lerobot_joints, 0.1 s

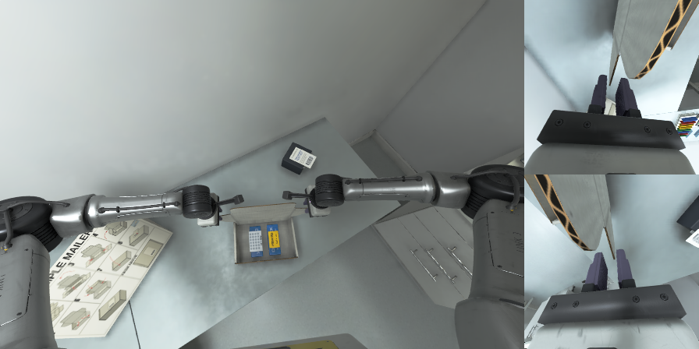R joints 69 49 -106 121 60 -67 -10, 372 -194 243, 1 7 -100, 100 -2 1, 18. L joints 69 40 -106 118 60 -69 -6, 378 139 243, 1 -7 -100, -100 2 -1, 18. Torso joints 565. Base. Head -6 66. Camera 219 -6 911, 40 -4 -91, -11 -99 0
{"right_j1.pos": 68.6, "right_j2.pos": 49.0, "right_j3.pos": -106.3, "right_j4.pos": 120.9, "right_j5.pos": 59.9, "right_j6.pos": -66.9, "right_j7.pos": -9.8, "right_grip.pos": 20, "left_j1.pos": 69.2, "left_j2.pos": 40.3, "left_j3.pos": -106.2, "left_j4.pos": 118.3, "left_j5.pos": 60.5, "left_j6.pos": -68.6, "left_j7.pos": -6.1, "left_grip.pos": 19, "t1.pos": 565.5, "forward.pos": 0.0, "left.pos": 0.0, "turn_left.pos": 0.0, "pan.pos": -6.1, "tilt.pos": 66.1}

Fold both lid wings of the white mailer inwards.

{"right_j1.pos": 68.3, "right_j2.pos": 48.9, "right_j3.pos": -106.3, "right_j4.pos": 120.7, "right_j5.pos": 59.6, "right_j6.pos": -66.7, "right_j7.pos": -9.8, "right_grip.pos": 20, "left_j1.pos": 68.8, "left_j2.pos": 40.1, "left_j3.pos": -106.3, "left_j4.pos": 118.0, "left_j5.pos": 60.2, "left_j6.pos": -68.5, "left_j7.pos": -6.0, "left_grip.pos": 19, "t1.pos": 565.3, "forward.pos": -0.1, "left.pos": 0.0, "turn_left.pos": 0.0, "pan.pos": -5.9, "tilt.pos": 66.0}
